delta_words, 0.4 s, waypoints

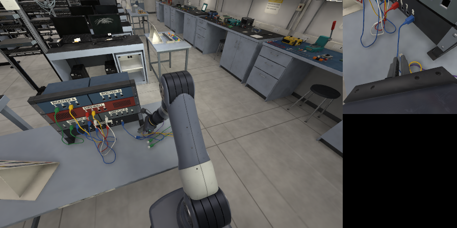R -200 672 522, -71 70 0, -1 -1 100, 9. Base. Head -20 45. Camera 753, 0 71 71, 100 0 0

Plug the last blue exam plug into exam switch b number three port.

R left 14 down 40 tipright 1 open 12 B500500500
